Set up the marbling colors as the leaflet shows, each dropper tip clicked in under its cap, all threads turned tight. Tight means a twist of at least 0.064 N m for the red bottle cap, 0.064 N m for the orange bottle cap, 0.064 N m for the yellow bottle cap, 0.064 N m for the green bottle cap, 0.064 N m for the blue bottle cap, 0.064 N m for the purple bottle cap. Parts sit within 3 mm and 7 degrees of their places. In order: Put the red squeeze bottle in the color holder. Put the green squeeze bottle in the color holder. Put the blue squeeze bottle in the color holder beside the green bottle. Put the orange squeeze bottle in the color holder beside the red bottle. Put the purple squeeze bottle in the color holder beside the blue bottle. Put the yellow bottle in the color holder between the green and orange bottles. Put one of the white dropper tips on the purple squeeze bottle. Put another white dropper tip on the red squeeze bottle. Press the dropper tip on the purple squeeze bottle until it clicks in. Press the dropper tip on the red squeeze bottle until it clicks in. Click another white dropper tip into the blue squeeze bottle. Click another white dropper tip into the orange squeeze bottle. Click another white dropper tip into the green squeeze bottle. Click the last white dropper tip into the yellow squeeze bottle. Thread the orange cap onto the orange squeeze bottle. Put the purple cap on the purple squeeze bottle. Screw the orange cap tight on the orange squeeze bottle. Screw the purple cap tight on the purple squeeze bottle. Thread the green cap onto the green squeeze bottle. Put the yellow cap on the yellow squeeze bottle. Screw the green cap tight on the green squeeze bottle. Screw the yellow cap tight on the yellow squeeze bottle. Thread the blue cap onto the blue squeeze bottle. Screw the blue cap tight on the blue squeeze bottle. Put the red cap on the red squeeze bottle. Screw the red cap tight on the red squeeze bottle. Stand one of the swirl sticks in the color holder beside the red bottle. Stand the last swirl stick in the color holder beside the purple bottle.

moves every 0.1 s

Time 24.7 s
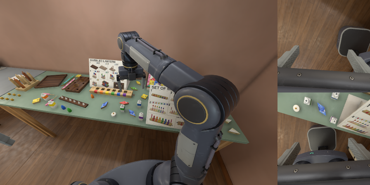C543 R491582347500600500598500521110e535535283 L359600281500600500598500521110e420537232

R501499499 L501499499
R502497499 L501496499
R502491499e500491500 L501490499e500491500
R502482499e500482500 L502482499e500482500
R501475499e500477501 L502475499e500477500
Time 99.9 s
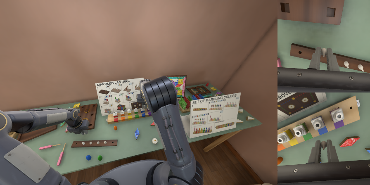C543 R514650370500600499599500488013e517550304 L404667323500600500598500521013e408549272

R532509529501505500500
R522508519
R511505509
hold
hold
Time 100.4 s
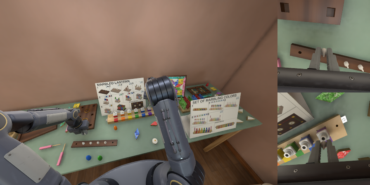C543 R524654379500600500599500483013e520555312 L404667323500600500598500521013e407549271

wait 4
L500499499
R500499499
hold
hold
hold
R501501499
R501502499
R501504499
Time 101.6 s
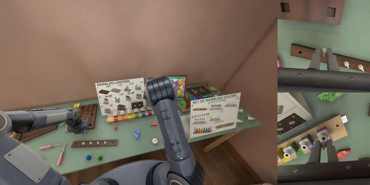C543 R524654379500600500599500483013e519555312 L404667323500600500598500521013e408549271

R501504499
R501504499
R501504499
R501504499
R501504499
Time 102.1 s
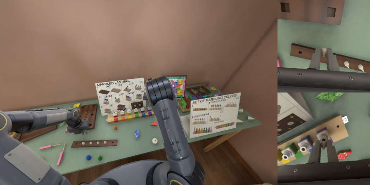C543 R524656379500600500599500483013e519556313 L404667323500600500598500521013e408549271

R501504499
R501504499
R500504499
R500504499
R501504500
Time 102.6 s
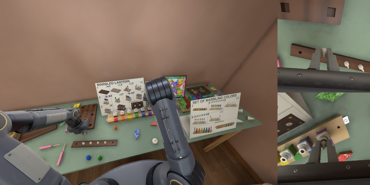C543 R524659379500600500599500483013e519557314 L404667323500600500598500521013e408549271

R501505499
R501505499
hold
hold
hold
R501502498
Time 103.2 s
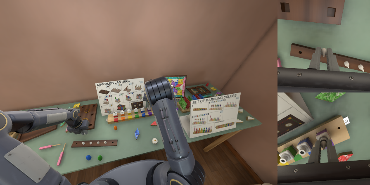C543 R524660380500600500599500483013e519557315 L404667323500600500598500521013e408549272

R501500498500500500510
R501500498500500500509
hold
hold
R500498499
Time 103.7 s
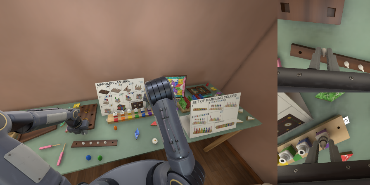C543 R524660379500600500599500483022e519557314 L404667323500600500598500521013e408549271

R500492500
R500486500
R501489499
R501495499
hold
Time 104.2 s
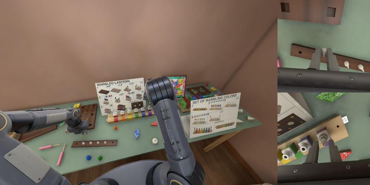C543 R524656379500600500599500483022e520555313 L404667323500600500598500521013e408549272

R501500499500500500478
R501500499
hold
hold
hold
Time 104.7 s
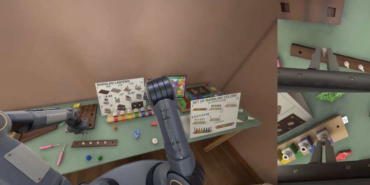C543 R524656379500600500599500483005e520555313 L404667323500600500598500521013e408549271

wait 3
R501501499
R501503499
R501505499
R501507499
R501509499
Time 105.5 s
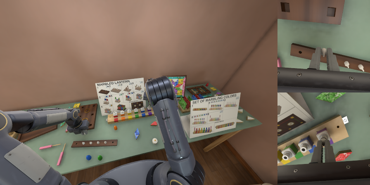C543 R524656380500600501599500483005e520556314 L404667324500600500598500521013e408549272

R501510499
R501508499
R501500499
hold
hold
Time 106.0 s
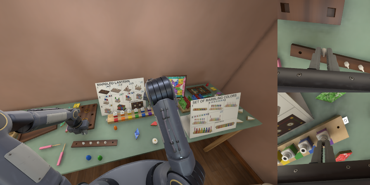C543 R524657380500600500599500483005e520556314 L404667323500600500598500521013e407549272

hold
hold
hold
R501500499500500500524
hold
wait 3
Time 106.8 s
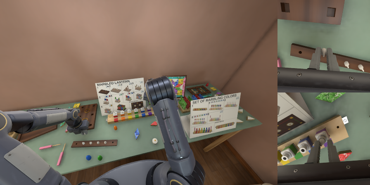C543 R524657380500600500599500483023e520556314 L404667323500600500598500521013e407549272

hold
hold
hold
hold
hold
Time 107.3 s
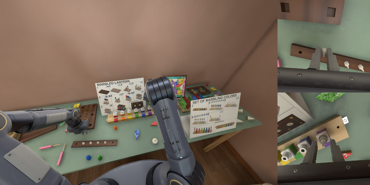C543 R524657380500600500599500483029e520556314 L404667323500600500598500521013e408549271

R499489497 L510494507500505500500
R496479495500499501500 L521488516500510500500
R488478488500498501500 L532481525500516500500
R481484481500496500500 L539478531500519500500
R476489477500492499500 L545476537500522500500
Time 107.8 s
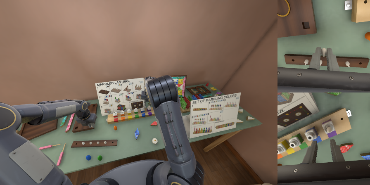C543 R519650375500600500599500487029e519551307 L416660333500600500600500500013e411548275

R476494478500488500500 L547477539500522500500
R475500478499486500500 L548482541500521500500
R474504478500486500500 L547489541501519500500
R476505480500488500500 L546496540501517500500
R481503484500492500500 L543500537500515500500
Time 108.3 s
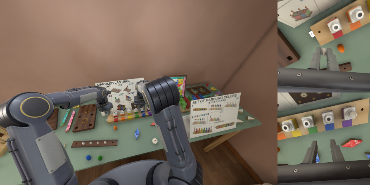C543 R506650364500600500600500509029e517547300 L440652355500600500593500464013e420554290

R490501492500496500500 L533502529500511500500
L523502520501507500500
L510501509501503500500
R500499498
Re496502501
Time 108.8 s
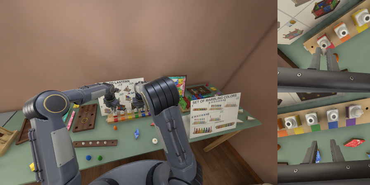C543 R503650362500600500599500513029e516547298 L450653364500600500589500454013e426560298

L500499499
hold
L501500499
L501502499
L501503499
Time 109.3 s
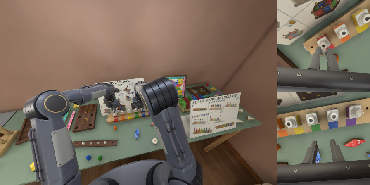C543 R503650362500600500599500513029e515547298 L451654364500600500589500454013e426560298

L500504499
L500504499
L500504500
L501503500
L501503499
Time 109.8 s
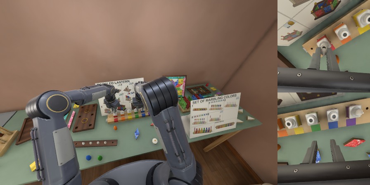C543 R503650362500600500599500513029e515547298 L451656364500600500589500454013e426561299

L501504499
L500505499
L500505499
L500504499
L500504499
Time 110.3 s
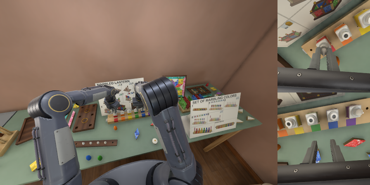C543 R503650362500600500599500513029e515547298 L451659364500600500589500454013e426562300

L500505499
L500505499
L500505499
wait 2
L500502499
L500500499500500500510
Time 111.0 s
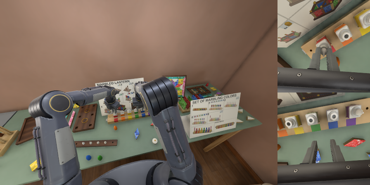C543 R503650362500600500599500513029e515547298 L451659364500600500589500454013e426562301

L500499499500500500509
hold
hold
hold
hold
L500498499
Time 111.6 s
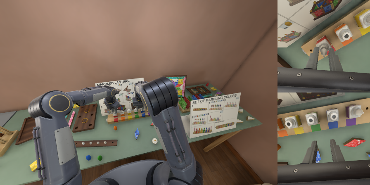C543 R503650362500600500599500513029e515547298 L451659364500600500589500454022e426562300

L501493499
L501487499500500500478
L501489499
hold
hold
hold
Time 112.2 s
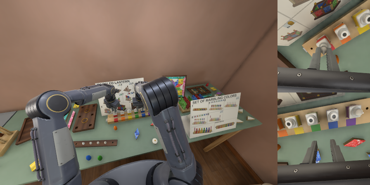C543 R503650362500600500599500513029e515547298 L451656364500600500589500454013e426561299

hold
L500500499
L500502499
L500503499
L500504499
L500504499
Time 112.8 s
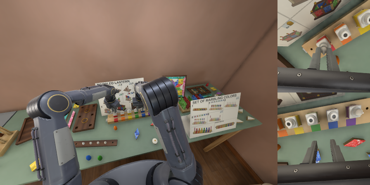C543 R503650362500600500599500513029e515547298 L451658364500600500589500454013e426561300

L501504499
L500505499
L500507499
L500509498
L500511498
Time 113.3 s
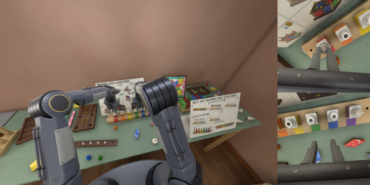C543 R503650362500600500599500513029e515547299 L451659365500600500589500454013e426562301

hold
L500499499500500500500
hold
hold
hold
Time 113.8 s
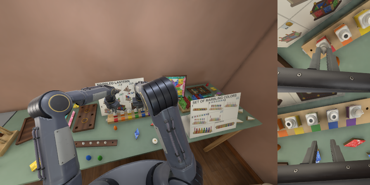C543 R503650362500600500599500513029e515547298 L451659364500600500589500454013e426562300

hold
hold
L500500499500500500516
L500500498
hold
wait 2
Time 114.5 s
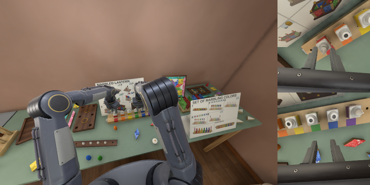C543 R503650362500600500599500513029e515547298 L451659364500600500589500454029e426561300

hold
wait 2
R492502492500497500500 L498488498
R482504484500494500500 L492477496
R470506475500490500500 L478477489
R463509469500488500500 L464486483
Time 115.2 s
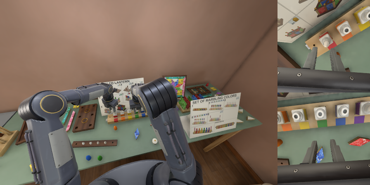C543 R496652356500600500598500521029e513547295 L446652362500600500589500454029e423558296

R457510464500487500500 L451496479
R455511462500486500500 L443503477
R455510463500485500500 L441508476
R456511463500485500500e478506483 L441510477
R456511463500486501500e478507482 L445511479
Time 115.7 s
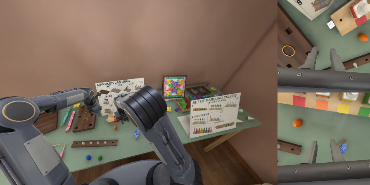C543 R473658338501600500589499545029e503548287 L418654351500600500589500454029e411555284

R455511461500485501500 L448511481
R455511462500485500500 L461508485
R457510464500486500500 L474505490
R460510466500487501500 L488502495
R464509468500488501500 L496501498
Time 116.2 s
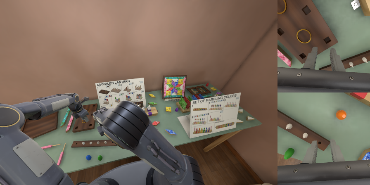C543 R450664319501600501575499567029e493553278 L399658345500600500589500454029e404556279

R472506475500490501500
R481504483500493500500
R491502492
R498500497
hold
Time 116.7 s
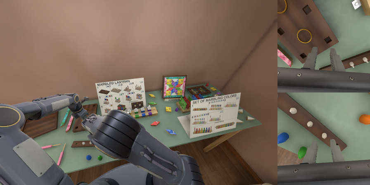C543 R441666312501600501567499574029e488556275 L399658345500600500589500454029e404556280

hold
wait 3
R502499500
hold
hold
hold
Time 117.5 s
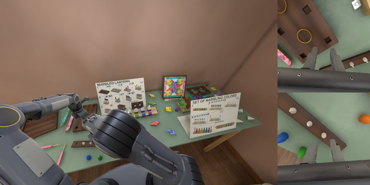C543 R441666312500600501567499574029e488556275 L399658345500600500589500454029e404556280

R501508500
R501517500
R501524500
R501525500e488514506
R501522500e489513505
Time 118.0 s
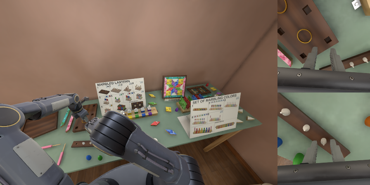C543 R441676312501600500567499574029e484561277 L399658345500600500589500454029e404556280

R501516500500500501500e492510504
R501509499
R502503499
hold
R501500499500500500471
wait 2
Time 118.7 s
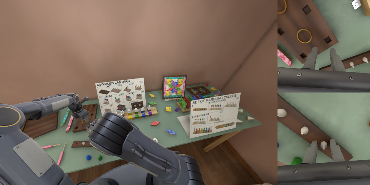C543 R441680312500600500567500574029e482563278 L399658345500600500589500454029e404556280

hold
hold
hold
hold
hold
R504487502 L502501487500496500500
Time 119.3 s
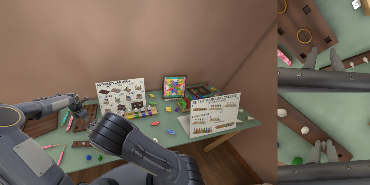C543 R441680312500600500567500574013e482563278 L399658345500600500589500454029e404556280

R509475507 L503505473500492500500
R520467517 L505508457500487500500
R532468528500501500500 L505510448500484500500
R540471535499505500500 L505511446500483500500
R544474540500509500500 L505511447500483500500
